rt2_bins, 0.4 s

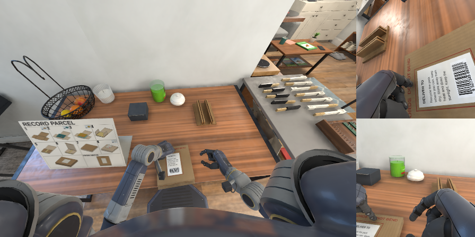R 261 -146 116, 30 59 -75, 95 -13 28, 10, tips 14 31 124, 21 66 125, 7 45 63, -10 43 56, -22 42 51. L 319 45 40, 9 19 -98, -48 87 13, 72, tips 15 11 123, 15 -107 123, 6 -44 74, -10 -40 67, -21 -39 60. Base. Camera 102 -8 711, 57 -5 -82, -9 -100 0

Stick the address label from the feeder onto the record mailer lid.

0 128 128 128 128 128 128 227 128 128 128 128 128 128 128 128 128 128 128 128 128 128 128 129 128 128 128 128 129 66 128 128 128 128 131 129 128 128 128 128 128 128 128 128 128 128 128 128
